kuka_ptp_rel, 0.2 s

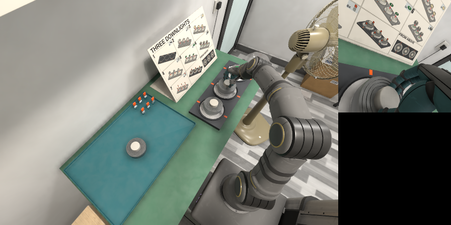R joints 63 12 3 100 21 36 -34, 337 -395 78, 0 2 -100, 76 -65 -1, 31, tips 13 17 104, 20 61 105, 6 60 105. Torso joints 479. Base. Camera 234 185 688, 34 -38 -86, -80 -60 -5

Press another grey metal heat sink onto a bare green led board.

PTP_REL {A1 0.14, A2 0.24, A3 0.08, A4 0.54, A5 0.41, A6 -0.69, A7 -0.56}
GRIP(16.4)
